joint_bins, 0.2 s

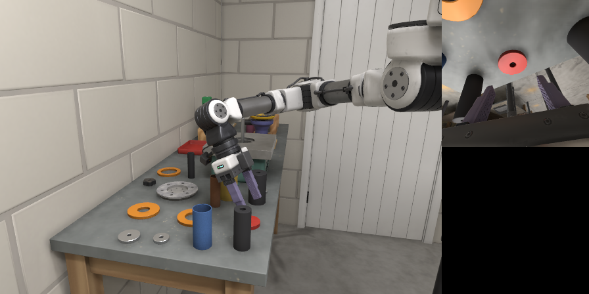R joints 42 82 -98 119 104 -96 71, 536 119 65, -45 -7 -89, 13 -99 1, 74. Torso joints 666. Base. Camera 205 700 377, 56 -78 -26, -81 -58 0

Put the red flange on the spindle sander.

128 123 122 126 121 131 126 172 128 128 128 128
